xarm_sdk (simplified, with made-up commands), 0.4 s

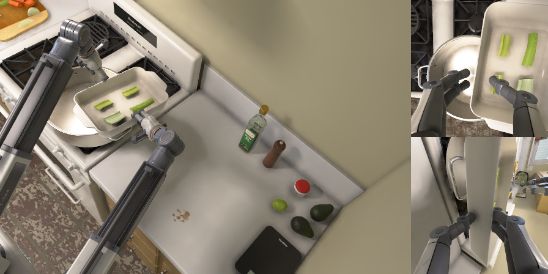R 699 220 224, 16 83 -54, 1 54 84, 9, tips 0 -15 146, 12 11 147, -12 11 148. L 694 426 294, 24 5 -97, -1 -100 -6, 34, tips 0 26 146, 12 -25 147, -12 -25 147. Camera 255 -333 1272, 46 27 -84, 68 -72 14
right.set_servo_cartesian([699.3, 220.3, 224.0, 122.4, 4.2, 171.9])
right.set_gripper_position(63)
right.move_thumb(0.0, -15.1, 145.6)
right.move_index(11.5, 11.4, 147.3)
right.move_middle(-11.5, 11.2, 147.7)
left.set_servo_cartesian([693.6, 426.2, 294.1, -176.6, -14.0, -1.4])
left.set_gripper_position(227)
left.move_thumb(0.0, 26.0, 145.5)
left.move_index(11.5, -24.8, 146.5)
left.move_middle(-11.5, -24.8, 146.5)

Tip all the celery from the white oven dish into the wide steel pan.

right.set_servo_cartesian([698.5, 219.4, 230.1, 117.0, 4.4, 171.4])
right.set_gripper_position(0)
right.move_thumb(0.0, 10.5, 133.2)
right.move_index(11.5, -6.0, 139.1)
right.move_middle(-11.5, -7.0, 138.0)
left.set_servo_cartesian([692.9, 425.6, 294.8, -176.6, -14.0, -1.4])
left.set_gripper_position(231)
left.move_thumb(0.0, 26.0, 145.7)
left.move_index(11.5, -25.2, 146.6)
left.move_middle(-11.5, -25.2, 146.6)
